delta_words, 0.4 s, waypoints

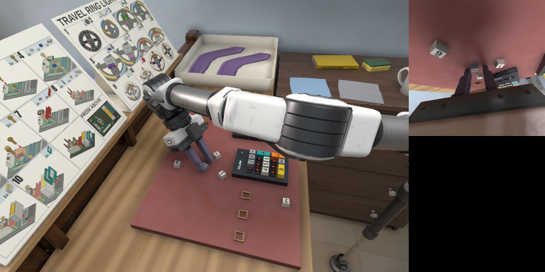R -25 480 427, 45 82 -35, 60 1 80, 27. Camera 1387, -4 67 74, 100 6 0

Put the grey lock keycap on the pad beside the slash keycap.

R up 14 tipaway 1 tipleft 2 close 1
